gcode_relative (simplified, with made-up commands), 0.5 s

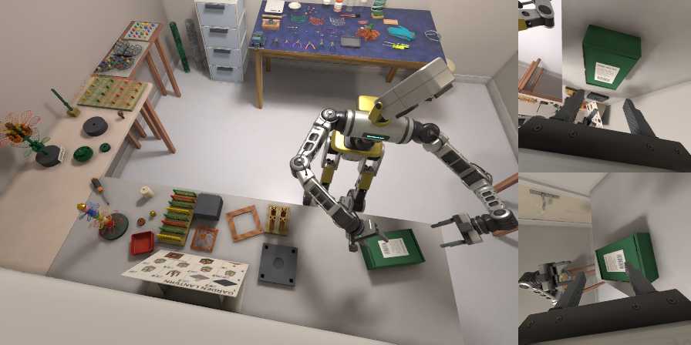R 575 26 216, 11 79 -61, 20 -61 -76, 70. L 495 279 209, 22 -67 -71, 95 31 0, 70. Base. Camera 924 -357 1232, -49 -12 -86, -21 98 -2

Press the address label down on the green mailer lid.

M2
